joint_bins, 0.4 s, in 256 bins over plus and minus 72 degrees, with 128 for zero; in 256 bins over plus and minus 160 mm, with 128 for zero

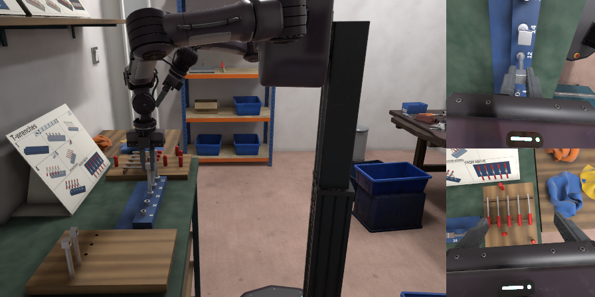R joints 39 58 -41 113 -67 -38 108, 542 -235 275, 56 10 -82, 18 -98 0, 110. L joints 85 24 -113 87 -65 -4 73, 472 106 134, 0 1 -100, -99 -17 0, 16. Torso joints 916. Base. Camera 71 1086 568, 15 -93 -34, -99 -16 -1

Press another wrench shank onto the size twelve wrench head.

128 129 128 129 128 128 129 255 131 130 130 132 125 128 130 0 128 128 128 128
